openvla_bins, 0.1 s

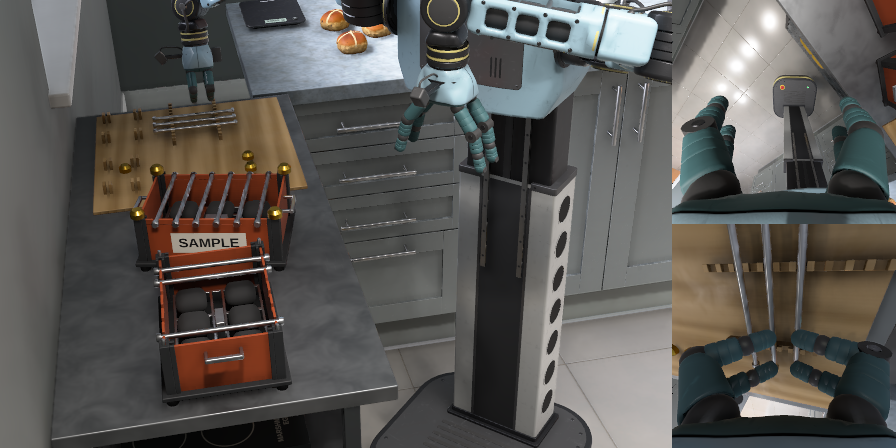R -297 -267 2231, 8 95 32, -17 -30 94, 12, tips 19 -14 109, 19 14 109, -19 14 109, -19 -14 109. L 161 -111 1461, 4 86 52, -83 -26 50, 112, tips 19 66 131, 19 -66 131, -19 -66 131, -19 66 131. Base. Camera 960, -4 -86 -51

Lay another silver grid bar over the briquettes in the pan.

128 128 129 128 128 128 27 128 128 128 128 128 128 128 128 128 128 128 128 128 128 128 128 128 128 255 128 128 128 128 128 128 128 128 128 128 128 128 128 128 128
